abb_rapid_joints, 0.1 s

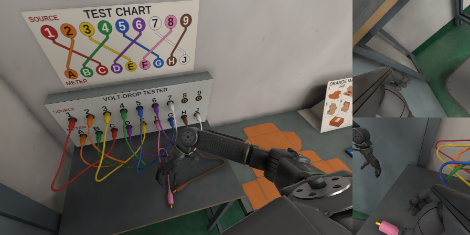R joints 23 41 -47 94 90 -69 -38, 364 -120 938, -46 14 -88, 30 95 0, 29, tips 12 19 105, 20 60 105, 5 60 105, -8 34 55, -18 33 50. L joints -52 5 0 114 0 -46 0, 124 222 793, -34 7 -94, -94 4 34, 81, tips 13 10 103, 18 -89 104, 3 -90 105, -11 -90 102, -24 -88 86. Torso joints 904. Base. Head -26 47. Camera 123 -35 1574, 61 -30 -73, -43 -90 0
T_ROB_R: MoveAbsJ [23.0,41.2,-47.3,94.0,89.9,-69.0,-37.7], vmax, fine, tool0;
T_ROB_R: g_MoveTo 28.9;
T_ROB_R: Set_thumb [12.1,18.8,104.6];
T_ROB_R: Set_index [20.2,60.1,105.4];
T_ROB_R: Set_middle [5.0,60.4,105.3];
T_ROB_R: Set_ring [-8.1,33.9,55.3];
T_ROB_R: Set_little [-17.6,33.2,49.9];
T_ROB_L: MoveAbsJ [-51.9,4.8,-0.1,114.5,0.1,-45.5,0.4], vmax, fine, tool0;
T_ROB_L: g_MoveTo 80.6;
T_ROB_L: Set_thumb [12.8,10.4,103.3];
T_ROB_L: Set_index [17.7,-89.2,104.2];
T_ROB_L: Set_middle [3.4,-89.6,105.3];
T_ROB_L: Set_ring [-10.5,-90.1,102.1];
T_ROB_L: Set_little [-23.7,-88.0,85.7];
Set_torso [903.8];
Set_base [0.0,0.0,0.0];
Set_head [-25.7,47.0];

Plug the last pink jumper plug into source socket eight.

T_ROB_R: MoveAbsJ [23.2,41.0,-47.3,93.2,89.7,-68.7,-38.3], vmax, fine, tool0;
T_ROB_R: g_MoveTo 28.4;
T_ROB_R: Set_thumb [11.7,18.9,104.6];
T_ROB_R: Set_index [20.2,60.0,105.4];
T_ROB_R: Set_middle [5.0,60.0,105.2];
T_ROB_R: Set_little [-17.9,33.2,49.4];
Set_base [-0.1,0.0,0.0];
